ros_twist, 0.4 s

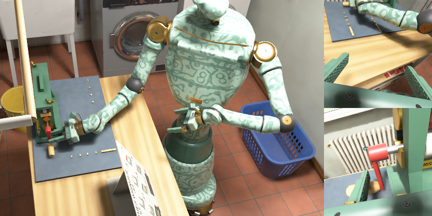R 517 -582 70, 52 -82 -24, -84 -54 0, 33. L 314 -64 183, 0 -85 -53, -100 -1 1, 110. Base. Camera 1549 123 1532, -69 -14 -71, -29 95 9

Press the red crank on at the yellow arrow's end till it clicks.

right_twist: {linear: {x: 0.000, y: 0.000, z: -0.001}, angular: {x: 0.01, y: 0.00, z: 0.00}}
right_gripper: {position: 0.033}
left_twist: {linear: {x: 0.000, y: 0.000, z: 0.000}, angular: {x: 0.00, y: 0.00, z: 0.00}}
left_gripper: {position: 0.110}
cmd_vel: {linear: {x: 0.000, y: 0.000}, angular: {z: 0.000}}
